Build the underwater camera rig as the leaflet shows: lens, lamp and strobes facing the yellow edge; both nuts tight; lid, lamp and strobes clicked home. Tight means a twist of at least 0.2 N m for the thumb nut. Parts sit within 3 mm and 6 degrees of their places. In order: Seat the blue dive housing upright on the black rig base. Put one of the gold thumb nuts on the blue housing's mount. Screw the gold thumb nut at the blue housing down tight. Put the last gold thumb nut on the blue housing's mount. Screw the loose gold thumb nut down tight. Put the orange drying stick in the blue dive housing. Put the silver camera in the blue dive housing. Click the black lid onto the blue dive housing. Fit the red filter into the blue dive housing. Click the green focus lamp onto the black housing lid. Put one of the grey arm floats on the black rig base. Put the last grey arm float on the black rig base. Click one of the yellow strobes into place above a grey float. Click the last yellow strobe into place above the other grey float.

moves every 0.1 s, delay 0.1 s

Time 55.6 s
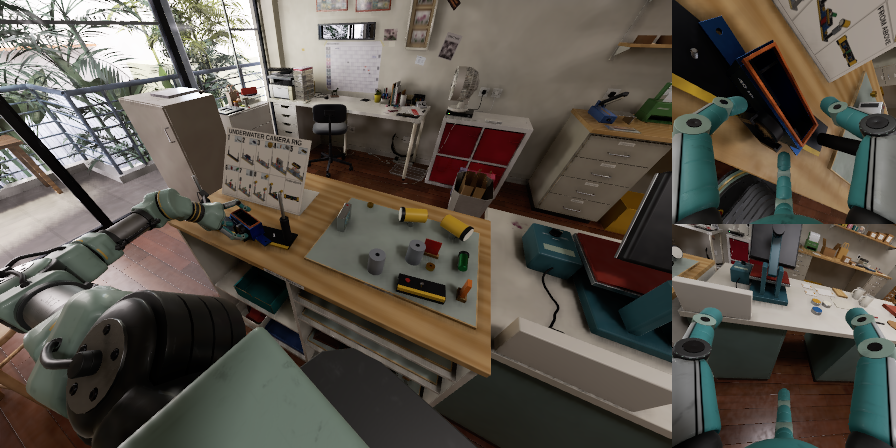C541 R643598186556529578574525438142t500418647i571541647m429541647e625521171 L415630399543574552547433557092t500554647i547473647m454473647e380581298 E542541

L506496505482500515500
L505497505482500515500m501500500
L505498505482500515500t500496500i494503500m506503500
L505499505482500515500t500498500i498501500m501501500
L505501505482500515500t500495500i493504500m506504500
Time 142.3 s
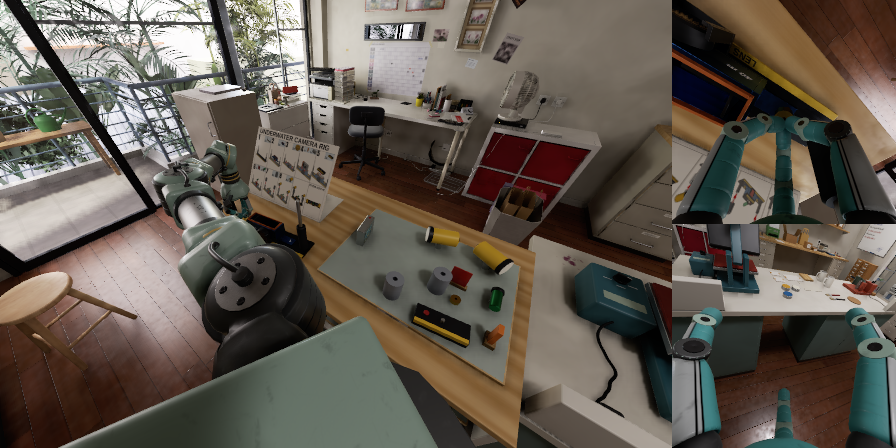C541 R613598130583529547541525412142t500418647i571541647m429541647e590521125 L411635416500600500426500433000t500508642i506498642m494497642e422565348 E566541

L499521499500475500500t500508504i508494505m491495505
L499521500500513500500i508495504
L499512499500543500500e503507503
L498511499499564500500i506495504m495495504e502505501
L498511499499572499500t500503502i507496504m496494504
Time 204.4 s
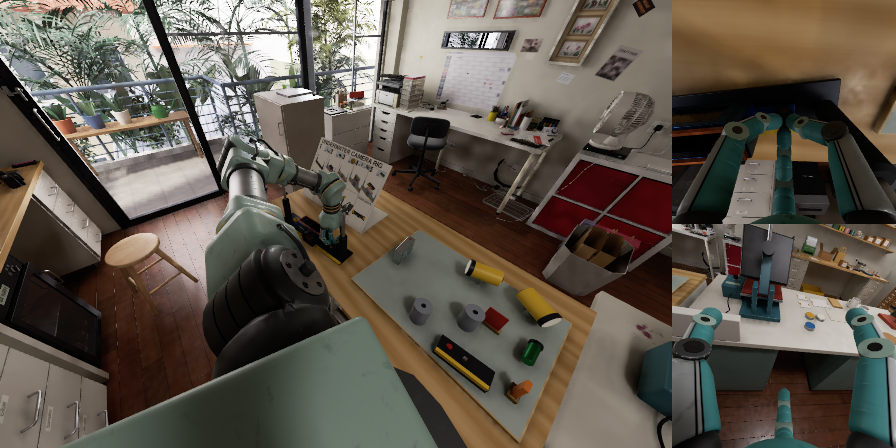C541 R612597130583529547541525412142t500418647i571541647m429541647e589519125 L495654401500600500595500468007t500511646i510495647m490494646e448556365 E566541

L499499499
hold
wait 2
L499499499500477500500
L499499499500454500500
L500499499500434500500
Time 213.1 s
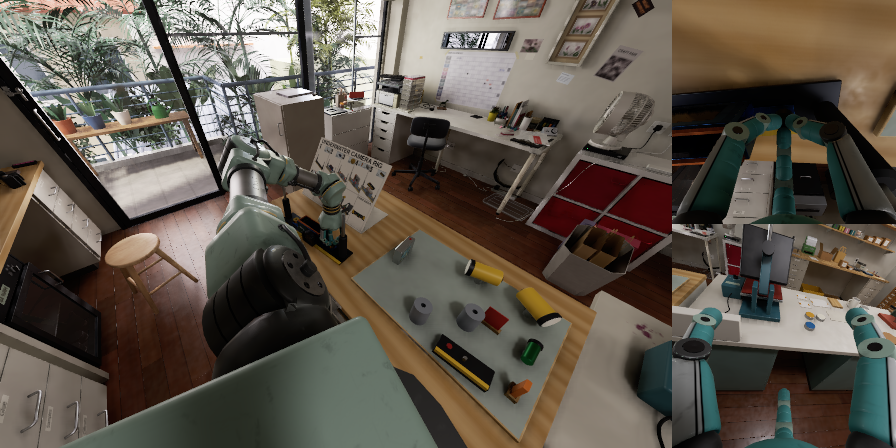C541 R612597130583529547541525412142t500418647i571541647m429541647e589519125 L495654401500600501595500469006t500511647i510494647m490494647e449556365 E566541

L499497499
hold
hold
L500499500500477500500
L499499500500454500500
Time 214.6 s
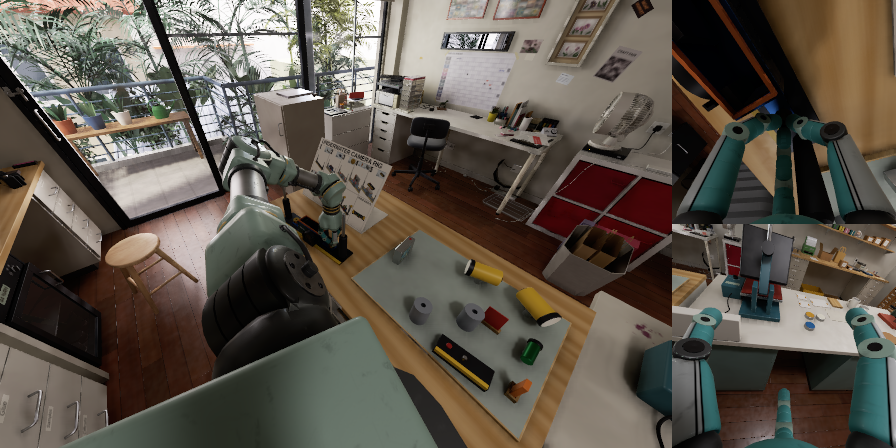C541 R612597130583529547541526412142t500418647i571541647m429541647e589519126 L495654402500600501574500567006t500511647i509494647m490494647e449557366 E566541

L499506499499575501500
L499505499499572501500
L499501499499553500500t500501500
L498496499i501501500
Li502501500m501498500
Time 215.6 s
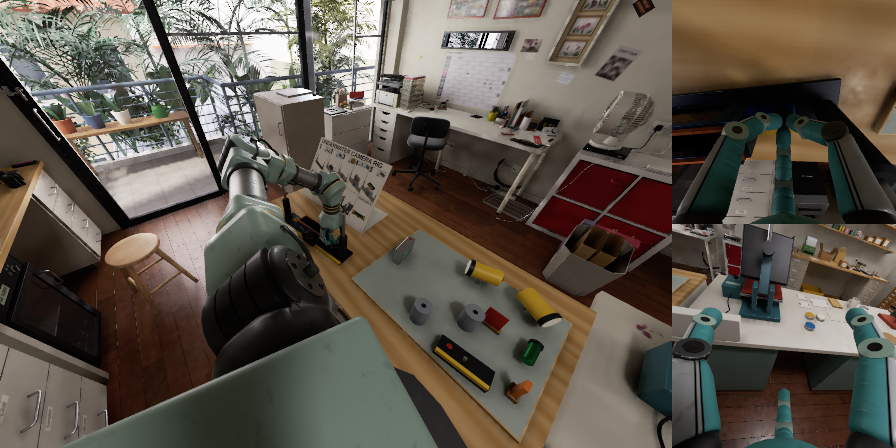C541 R612597130583529547541525412142t500418647i571541647m429541647e589519125 L495654401500600500595500468006t500511646i510494647m491494647e449556365 E566541

L499499500
hold
L499499500500488500500
L499499499500465500500
L500499499500444500500
L500499499501431500500
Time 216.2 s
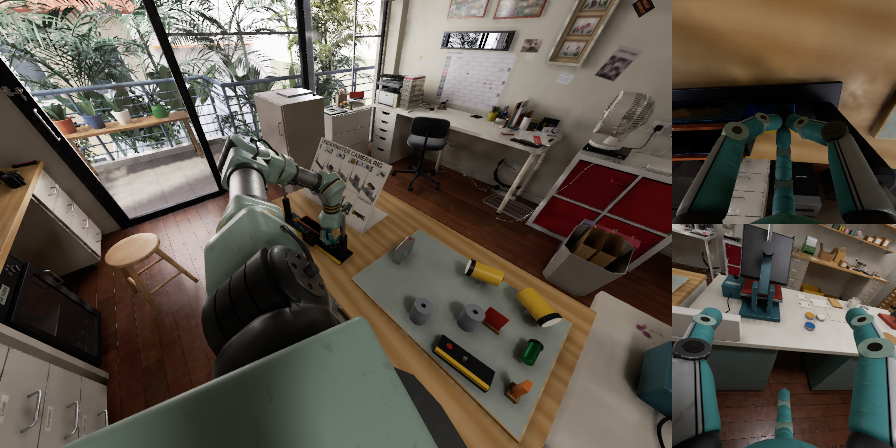C541 R612597130583529547541525412142t500418647i571541647m429541647e589519125 L495654401500600500598501479006t500511646i510494647m491494647e449556365 E566541

L500499499501427500500
L499499499501426500500
L499502499500438500500
L499507499500460500500
L499509499500491500500
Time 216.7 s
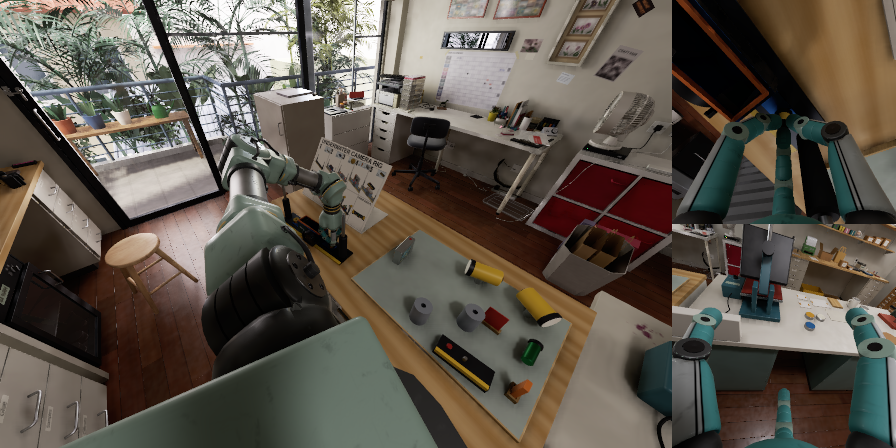C541 R612597130583529547541525412142t500418647i571541647m429541647e589519125 L495654401499600500572500570006t500511646i510494647m491494647e449556365 E566541

L499507499500522500500
L499507499500544500500m499501500
L499506499499556500500
L499506499499559500500t500500501i501501501
L499506499499560500500m500500501
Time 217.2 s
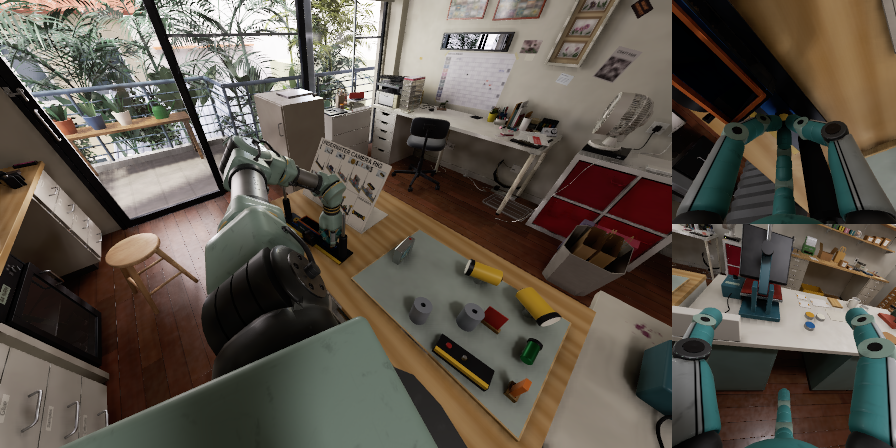C541 R612598130583529547541526412142t500418647i571541647m429541647e589520126 L495655402500600501585500553005t500511646i508493646m490495646e449557366 E566541

L499503498499551500500i503502501m500499501
L499498498499534500500t500502501
L499495498i505504501m500497501
L499495499
Li501500501
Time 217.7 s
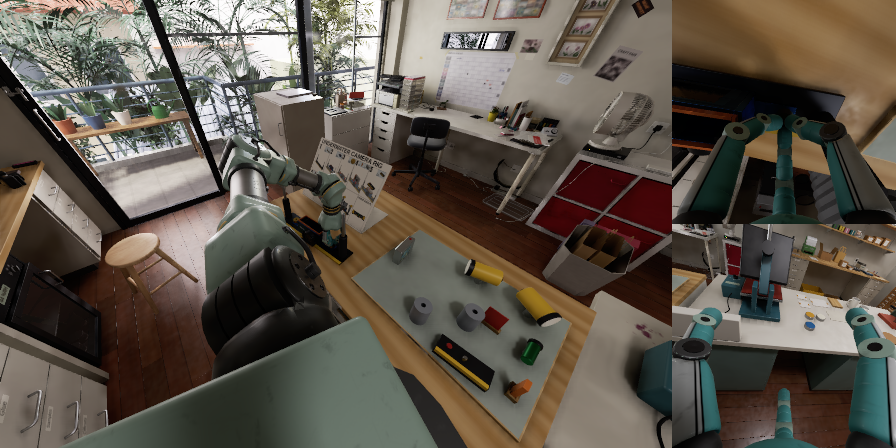C541 R612597130583529547541525412142t500418647i571541647m429541647e589519125 L495654401500600500600500495005t500510647i510495647m491495647e449556366 E566541

Li499499500m500501500
Lm500501500
hold
hold
hold
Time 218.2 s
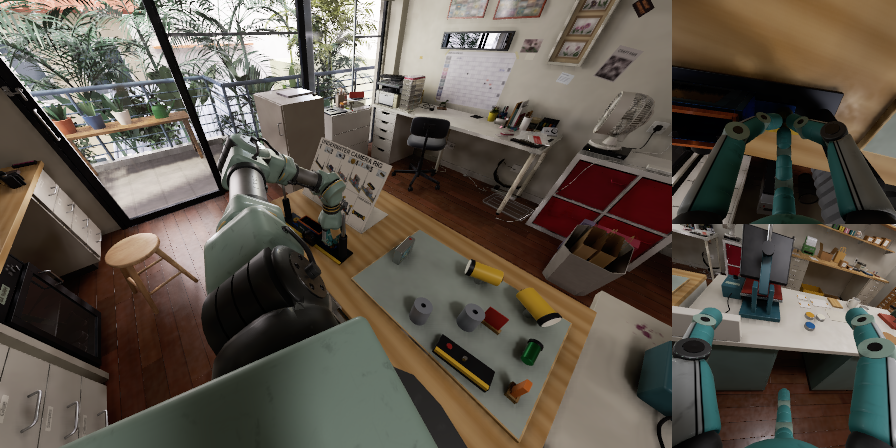C541 R612597130583529547541525412142t500418647i571541647m429541647e589519125 L495654401500600500600500494006t500511647i510495647m491495647e449556365 E566541

hold
L499499499500482500500
L499499499500463500500
L499499499501448500500
L500498499501443500500
L500498499500442500500
L499499499500444500500
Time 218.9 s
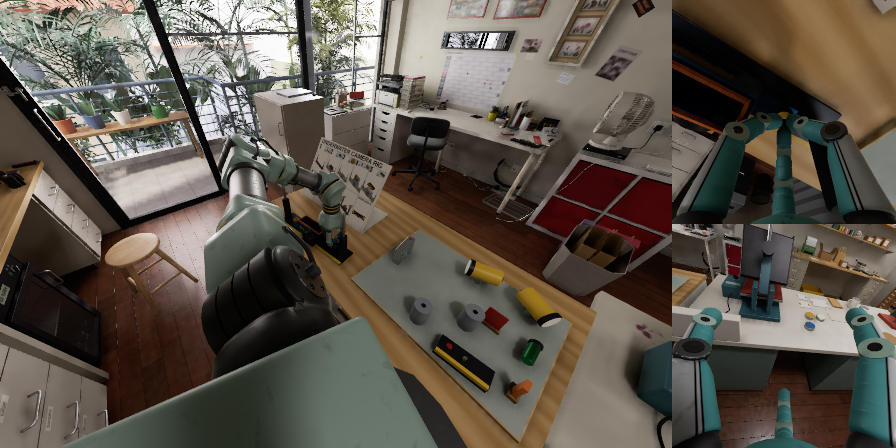C541 R612597130583529547541525412142t500418647i571541647m429541647e589519125 L495654401500600501592500539006t500511647i510495647m491495647e449555365 E566541

L499505500500459500500
L499509500500480500500
L499509500500510500500
L499507499500535500500
L500507500500551500500
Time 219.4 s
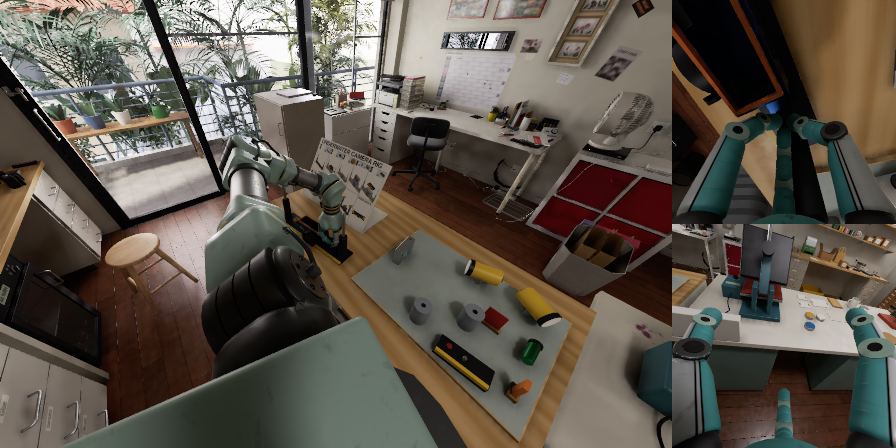C541 R612597130583529547541525412142t500418647i571541647m429541647e589519125 L495655401500600500563500578006t500511647i510495647m491495646e449556366 E566541

L500506500500558500500t500499499
L499506500499560500500m500497501
L499505500499558500500i502501501m500496501
L499501500500542500500t500499500i503502501
L499496500500524500500i504503501m500494501
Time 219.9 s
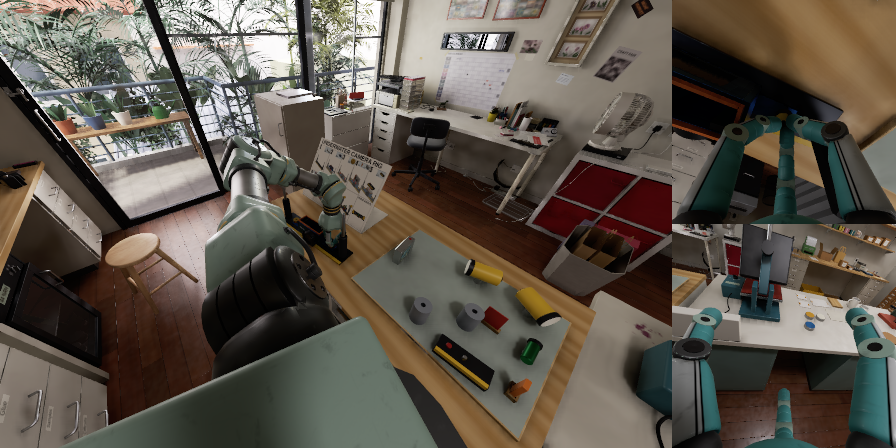C541 R612598130583529547541526412142t500418647i571541647m429541647e589519126 L495655402500600500599500515005t500511646i507492646m490499646e449557366 E566541

L499495500500510500500m500494502
L499495500i504503502
Li501500500m500500501
Li499499500m500502499
hold
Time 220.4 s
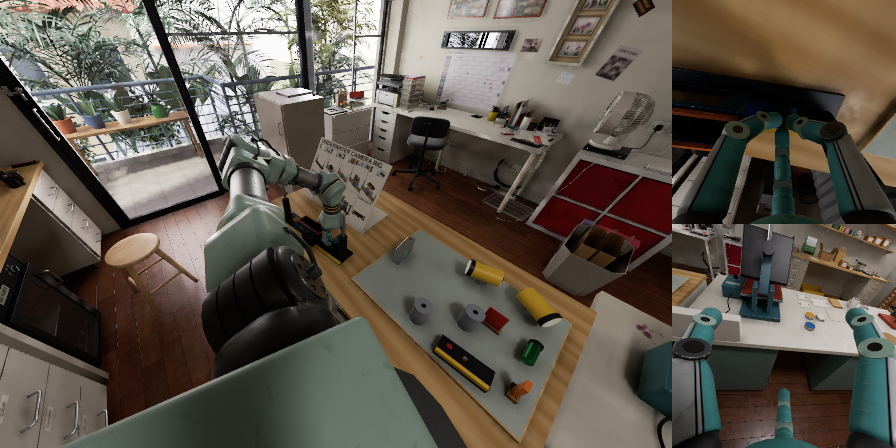C541 R612597130583529547541525412142t500418647i571541647m429541647e589519125 L495654401500600500600500494008t500511647i511495647m490492648e449556365 E566541

L499498499m500502499
hold
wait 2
L499499499500482500500t500504500i503498500m497498500
L499499499500463500500
L499499499500447500500t500504500i503498500m497498500
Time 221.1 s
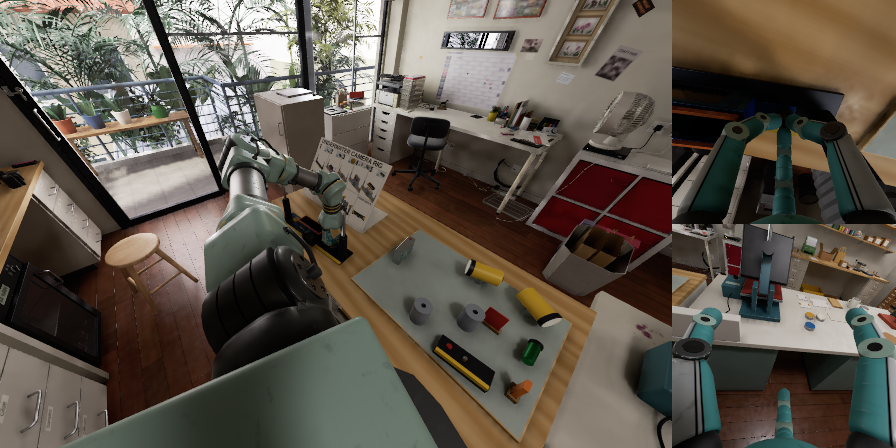C541 R612597130583529547541525412142t500418647i571541647m429541647e589519125 L495654401500600500600500496007t500511647i510494647m490494646e449555365 E566541

L499499500500442500500
L499499500501442500500i503498500m499499500
L499500500501444500500
L499508499500460500500
L499515499500481500500
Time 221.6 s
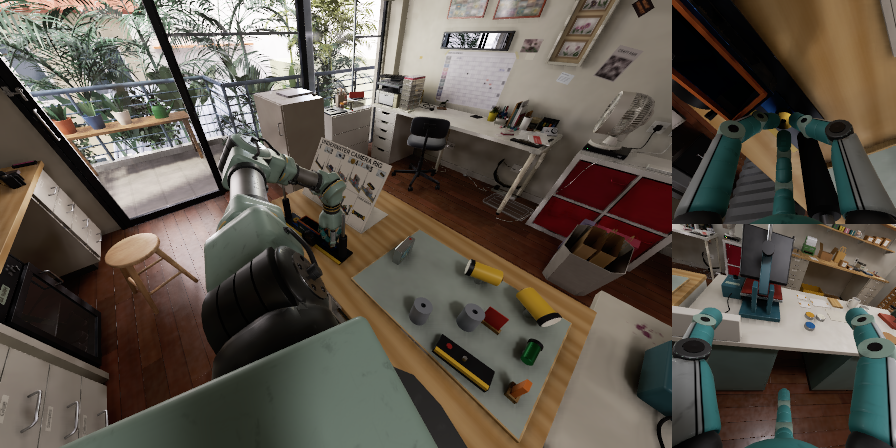C541 R612597130583529547541525412142t500418647i571541647m429541647e589519125 L495654401499600500574500567014t500515647i513493646m487492646e449556366 E566541

L499515499500515500500
L499512500500544500500i499500500
L499511501500564500500m498499503
L499511501499573500500t500497499i498503499m500499501
L498512502498577500500t500493497i494508495m504501498
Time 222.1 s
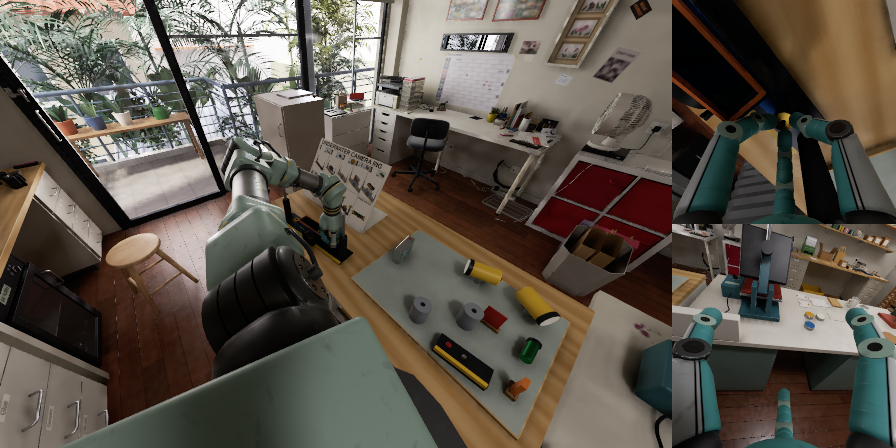C541 R612598131583529548541526413142t500418647i571541647m429541647e589520127 L495655402499600502584500554014t500515647i512489647m489495645e450557368 E566541

L497510502497574499500t500492496i494511494m507502496
L498500502497556499500t500496498i499510496m504500498
L498489501496528498500t500502501i506509499m497498502
L498486500497490498500t500505502i510508501m492495504
L499487499499459498500t500503501i509506502m494497504
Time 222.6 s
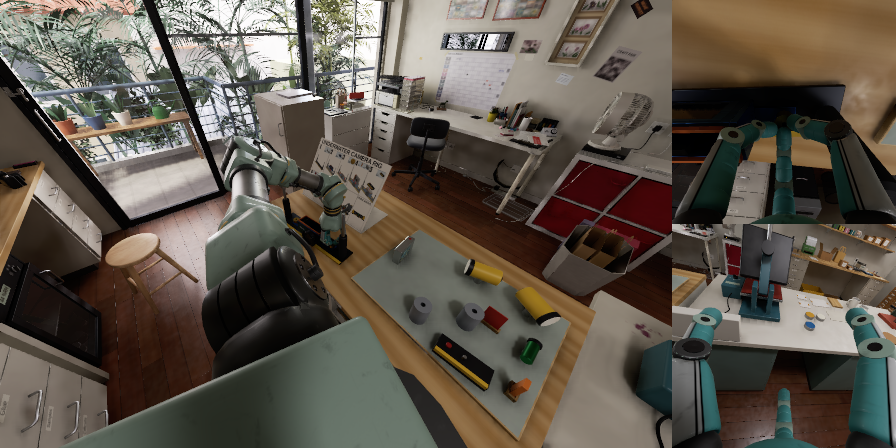C541 R612597131583529547541525412142t500418647i571541647m429541647e589519126 L495655402498600502596502472008t500513646i505486645m493496643e450557366 E566541

L499492498500438499500t500502501i504501502
L499496497500429500500
L499498498500426500500
L500501499500430500500
L500512500500449500500
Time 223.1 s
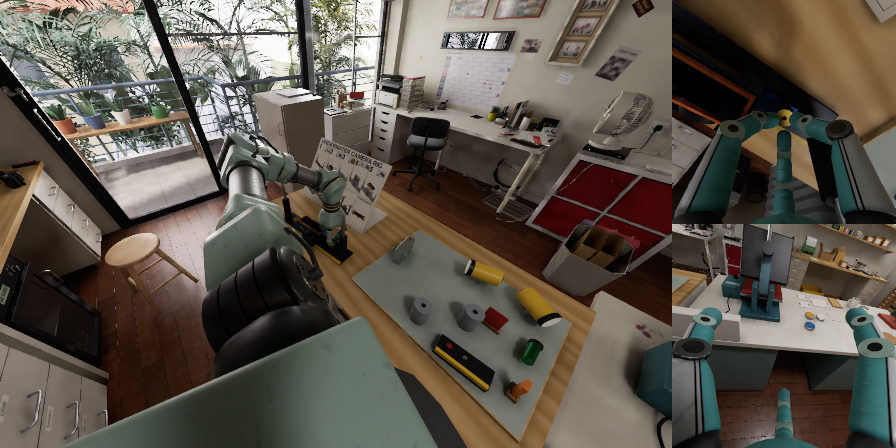C541 R612597130583529547541525412142t500418647i571541647m429541647e589519125 L495652401499600500589501546015t500516647i513493647m487492647e449554366 E566541

L499522500500475500500
L499521500500513500500
L499513499501544500500m499500501
L498513500500564500500
L499512501500573500500
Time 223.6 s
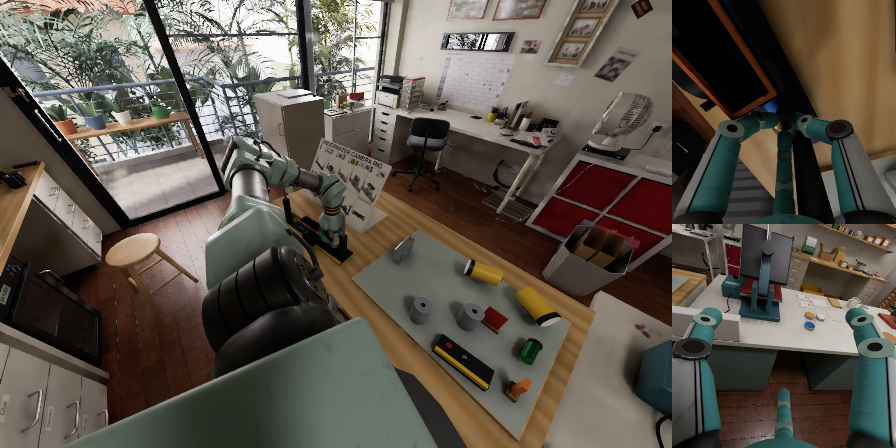C541 R612598130583529548541526413142t500418647i571541647m429541647e589520126 L495655402500600500574500568014t500516647i513491647m487495645e450557367 E566541

L498513502498576500500m498496503
L499511502497574499500t500501500i504503499m498498501
L498500502497555499500i507504499
L499489502497532498500i508506500m499495501
Re500502499 L499486503i509507500m498494501e493493498
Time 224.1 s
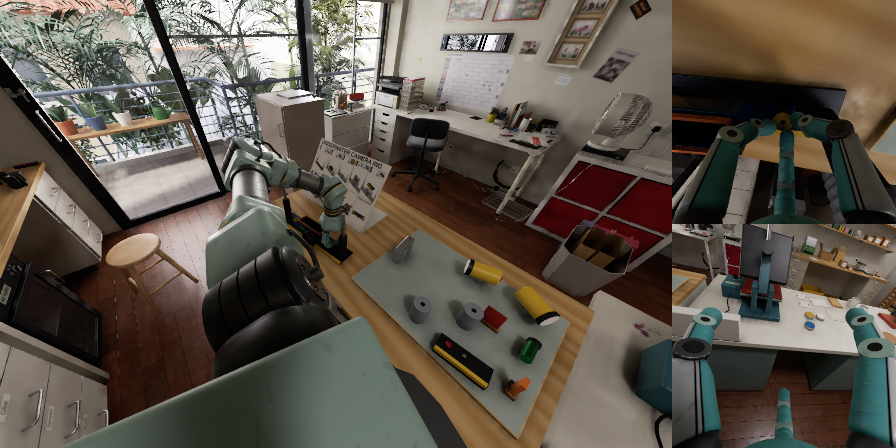C541 R612598131583529547541526412142t500418647i571541647m429541647e589519127 L495655402498600502598503479016t500517647i508485646m486497645e450557368 E566541

Li507506500m499497500
L499492498499502499500i502502501m500499500
Li499500501m501500500
hold
Li498499500m500501500
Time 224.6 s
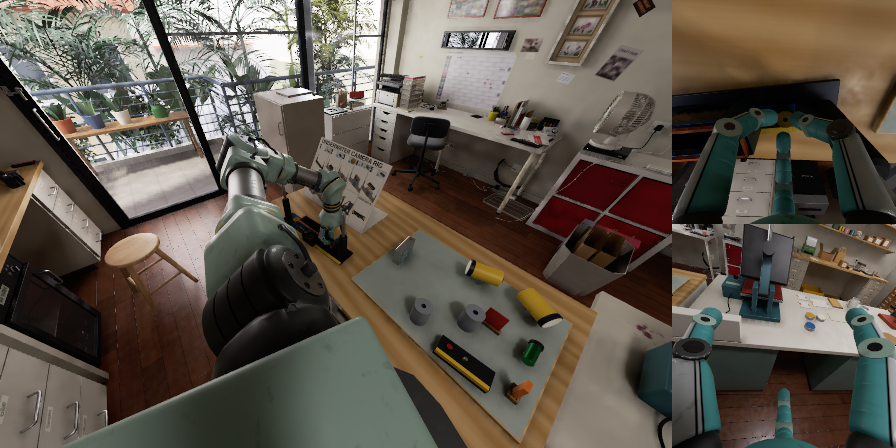C541 R612597130583529547541525412142t500418647i571541647m429541647e589519125 L495652401500600501595501468019t500517647i517493647m485490647e448555365 E566541

hold
hold
hold
L499499499500477500500
L499498499500453500500t500499499i498501499m501501499
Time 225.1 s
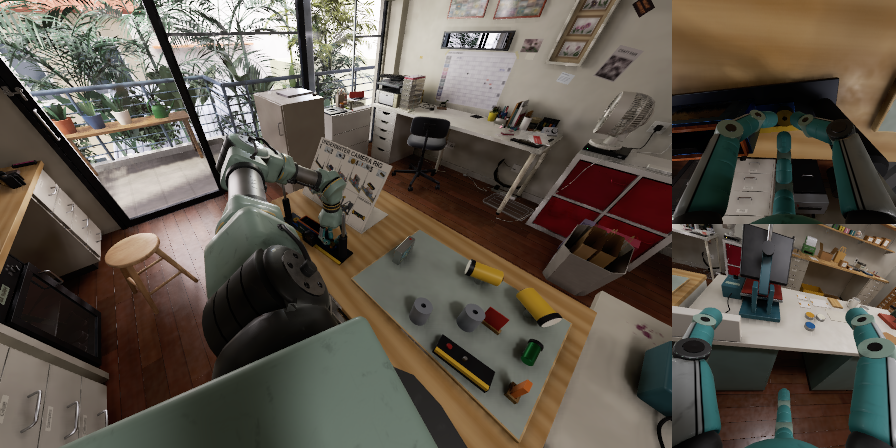C541 R612597130583529547541525412142t500418647i571541647m429541647e589519125 L495652401500600500595500468018t500517647i515492647m485491647e448555365 E566541

L499498499501434500500t500495498i494503497m505503498
L500499499501428500500t500499500i499500500m501500500
L500499499501426500500t500496499i495503498m505503498
L499501500500429500500t500502501i502499501m499499501
L499511500500448500500
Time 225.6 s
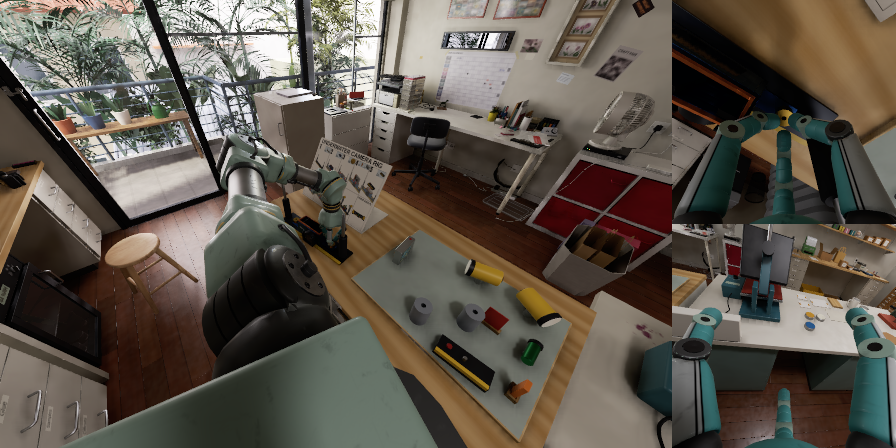C541 R612597130583529547541525412142t500418647i571541647m429541647e589519125 L495652401499600500589500546012t500514646i512493646m488493646e448555365 E566541

L500521500500475500500t500502501
L500520499500513500500
L500513499500544500500
L499511500500564500500
L499512501499573500500m497498503
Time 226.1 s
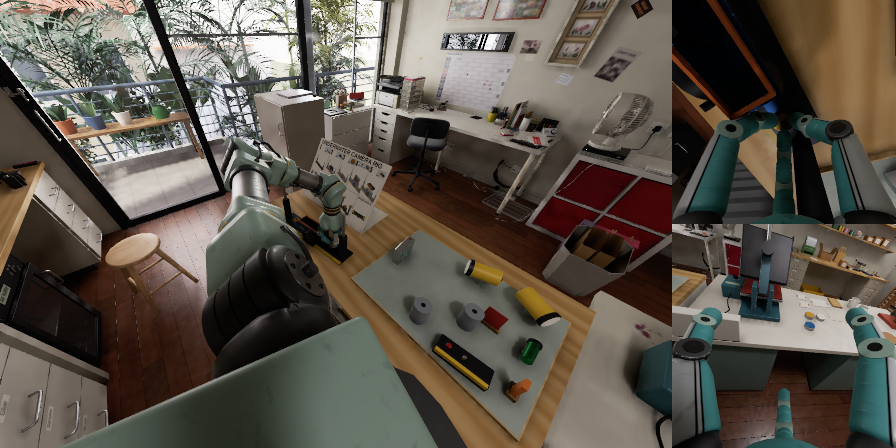C541 R612598130583529548541526413142t500418647i571541647m429541647e589520126 L495655402499600501573500568013t500516647i513491646m489494644e450558367 E566541

L498512503498577499500i500504500m496497503
L498510502497574499500t500501500i503504500m495495503
L498500502498556498500i507509500m495493504
L498489503498529498500i509510500m494491504
L499487503499490498500t500501500i508510500m493490505
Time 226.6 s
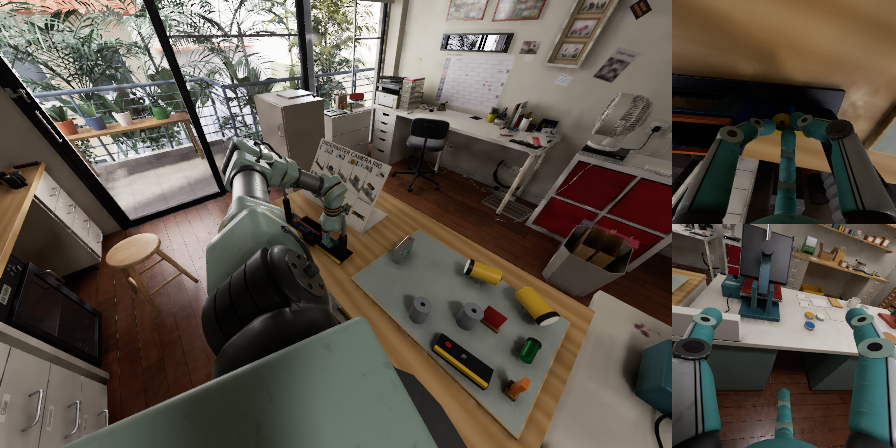C541 R612598131583529547541526412142t500418647i571541647m429541647e589519127 L495655402498600502598502479015t500516647i509485647m487499644e450558367 E566541

L499488500500459499500t500499500i502504499m497491503
L499493498500438499500i499499500m503499500
L498495497500429500500i497498500m505502498
L498497498500426500500m504504498
L499500499500429500500i499497501
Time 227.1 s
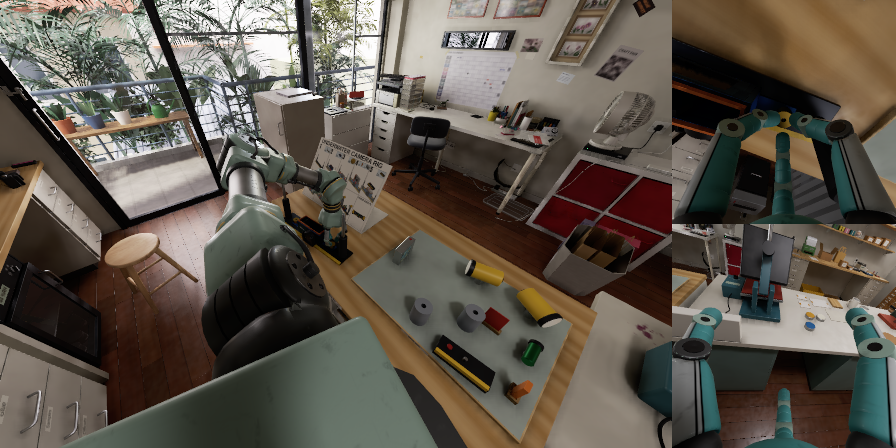C541 R612597130583529547541525412142t500418647i571541647m429541647e589519125 L495652401500600500597500526017t500516647i514494646m484489648e448555365 E566541

L500512500501449500500i500499500
L500522500500475500500
L499522499500513500500
L499513499500543500500
L499512500500564500500
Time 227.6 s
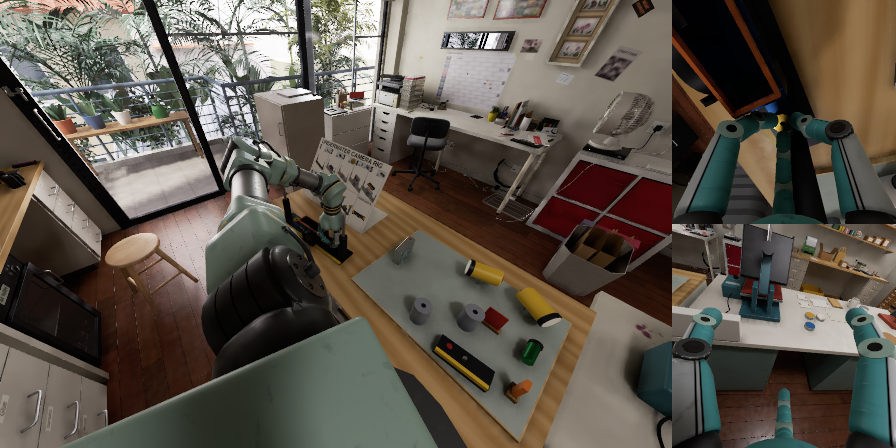C541 R612597130583529547541525412142t500418647i571541647m429541647e589520125 L495655401500600500564500577016t500516647i514492646m486492646e450557366 E566541

L499512501499574500500i500502501
L499512503497577499500
L499510502497574499500t500501500i504503500m499499500
L499500502497555498500
L499489502497532498500t500502500i510507500
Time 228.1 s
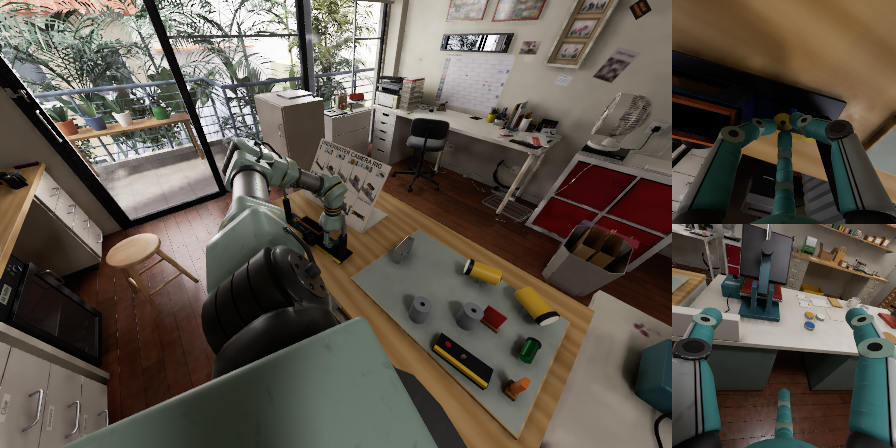C541 R612598131583529548541526413142t500418647i571541647m429541647e589519127 L495655402497600503600503496016t500516647i506485646m486494646e450558368 E566541

L500486502i511508501
L500487500i508506500m500499500
Li501501500
L499495497500501499500i499499500
Lt500499500
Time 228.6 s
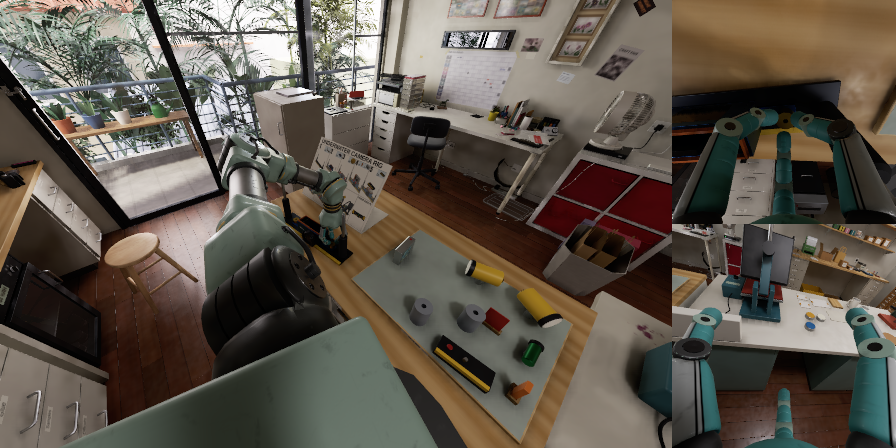C541 R612597130583529547541525412142t500418647i571541647m429541647e589519124 L495652401499600500595501469019t500518647i517494647m485491647e449555365 E566541

hold
hold
hold
L499499500i499500500
L499499500500496500500
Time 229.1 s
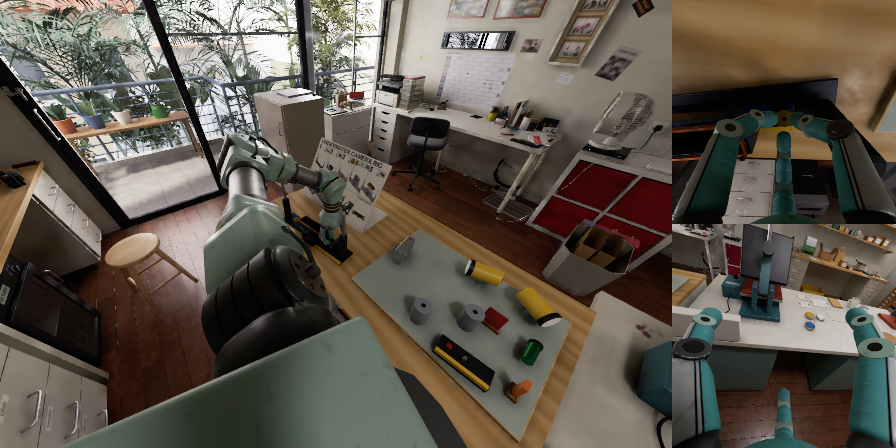C541 R612597130583529547541525412142t500418647i571541647m429541647e589519125 L495652401500600500595500468018t500517647i515492647m485491647e448555365 E566541

L499498499500477500500
L499498499500454500500t500499500i499500500m501501500
L499499499500436500500t500495498i495503498m505503498
L499499499501428500500t500499500i499500500m500501500
L499499500501426500500m500501500
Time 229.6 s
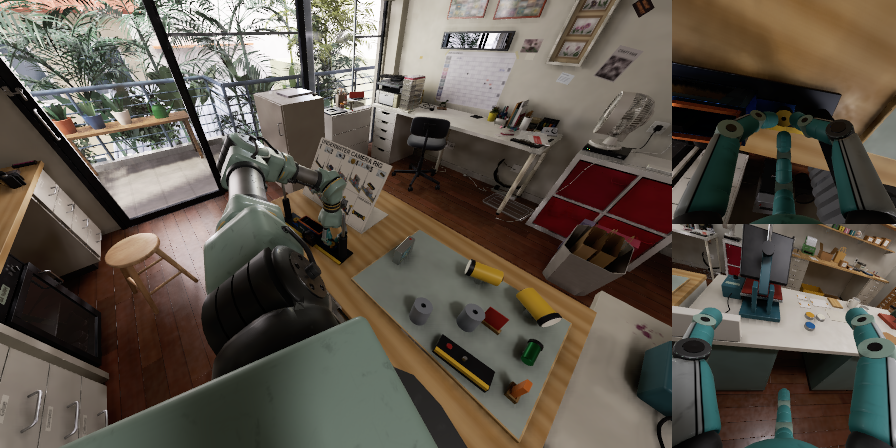C541 R612597130583529547541525412142t500418647i571541647m429541647e589519125 L495652401500600500600500506015t500515646i514492646m486492646e449555365 E566541

L500501499501430500500i501499501m499499501
L499510499500449500500
L499521499500475500500
L499520499500512500500
L499513500500543500500
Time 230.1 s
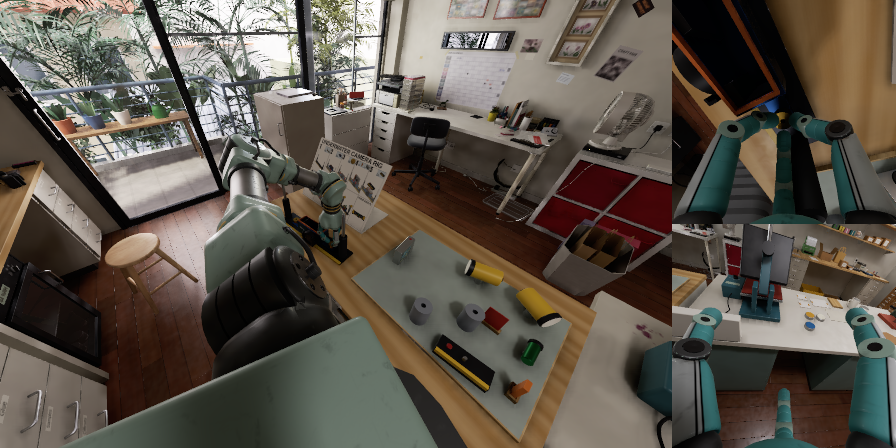C541 R612597130583529547541525412142t500418647i571541647m429541647e589519125 L495655401500600500562500579015t500515647i513492647m487492646e449556366 E566541

L499512500500564501500m499500502
L499512501499574501500
L498512502498577500500i501504499
L498510502497574499500t500502500i503503499m498498500
L498500502497555498500i506505499
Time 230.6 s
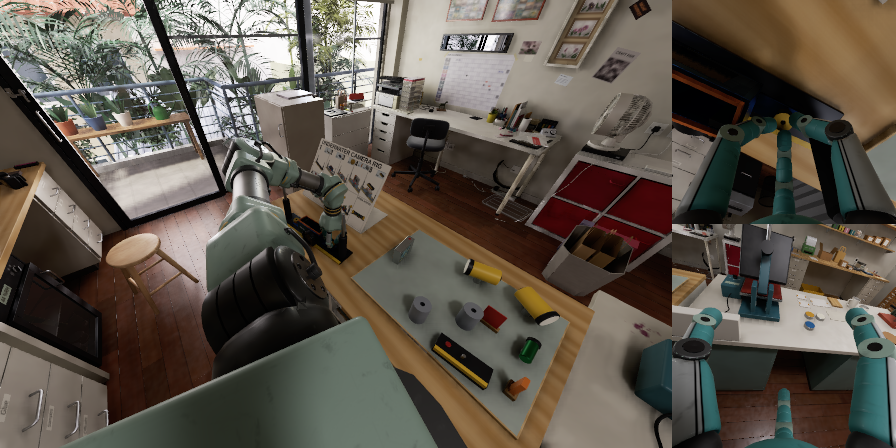C541 R612598131583529548541526413142t500418647i571541647m429541647e589519127 L495655403497600502599502516015t500515647i508486647m486493647e450558368 E566541

L499489503497528498500i509507500
L500486503498490497500i510508501m499495502
L500487501499459498500t500499499i505507500m500499500
L499492498500438499500t500494498i493506497m507504497
L498495498500429500500t500488494i484508492m515509491
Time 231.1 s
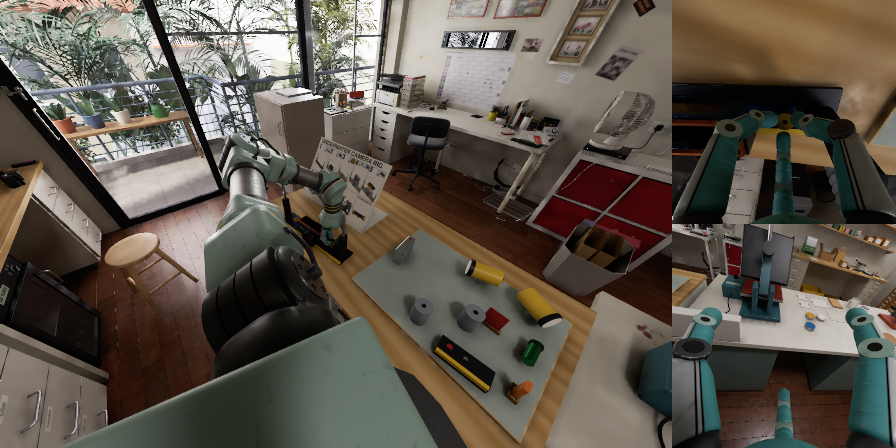C541 R612597130583529547541525412142t500418647i571541647m429541647e589519124 L496653401499600501599501488018t500517647i515493646m485491647e449555365 E566541

L499497498500426500500t500483491i478510487m520512486
L499501499500429500500t500504502i505496503m496498503
L500512499500449500500t500507504
L499522500501475500500
L499521499500513500500i504497502
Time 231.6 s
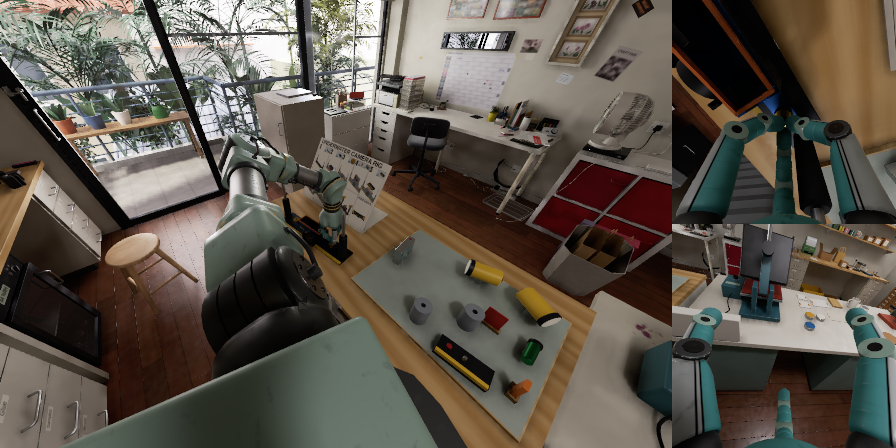C541 R612597130583529547541525412142t500418647i571541647m429541647e589519125 L495653401499600500567501575007t500513645i510495645m491495645e449556366 E566541

L499513499500543500500
L499513499500564500500m498499502
L499512500499573500500i503499502m497497502
L498512502499576500500i505499503m495495503
L498510502499573500500t500502500i509499504m493493504
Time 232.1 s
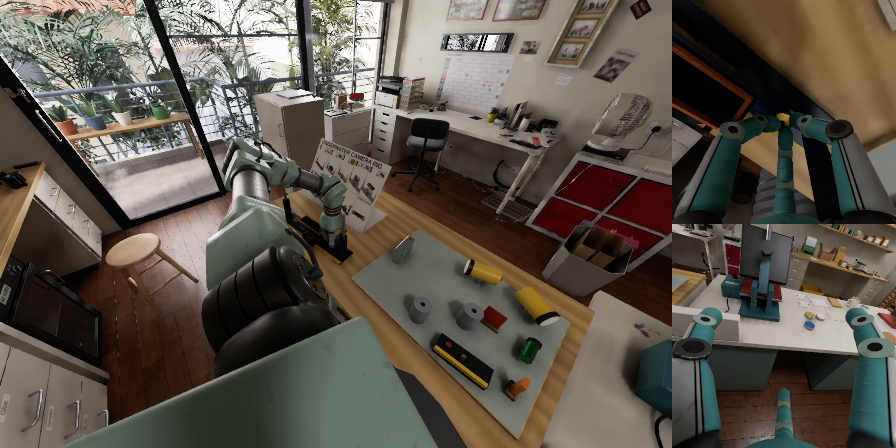C541 R612598131583529548541526413142t500418647i571541647m429541647e589520127 L496655402499600501594500535009t500515647i508492644m490497644e450558368 E566541

L498499502499554500500i511499505m493491505
Re500500500 L498488501t500501500i513498506m492490506e494494498
L498486502i515498506m491488506
L498488500500504499500i512500503m494491503
Li500502499m501500499
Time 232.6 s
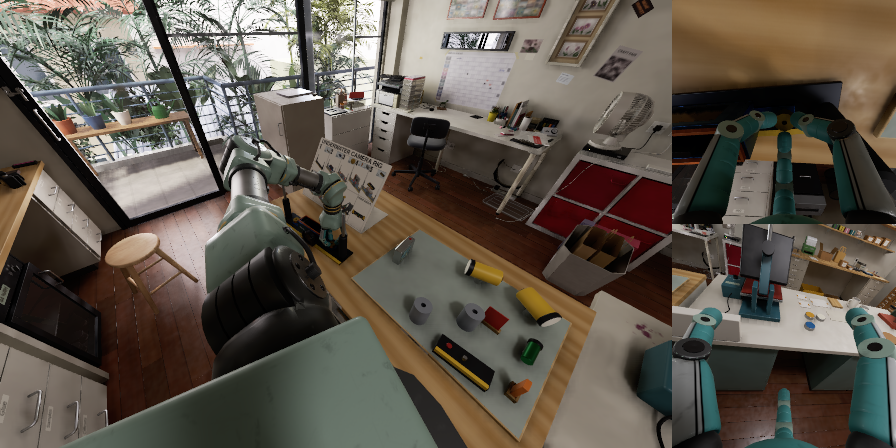C541 R612597130583529547541525412142t500418647i571541647m429541647e589519125 L495654401499600501595501470022t500517647i517490648m482490648e449556365 E566541

Li496502498m504503498
Li494501498m504505498
hold
hold
hold
